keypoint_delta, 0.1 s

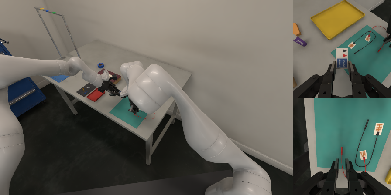R -65 683 515, 1 100 -1, 45 0 89, 16. L -197 651 646, 58 79 18, 29 0 -96, 29. Camera 742, 0 74 67, 100 0 0

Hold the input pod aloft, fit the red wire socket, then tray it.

R499512500498500501498500501 L500500500492500527508500472
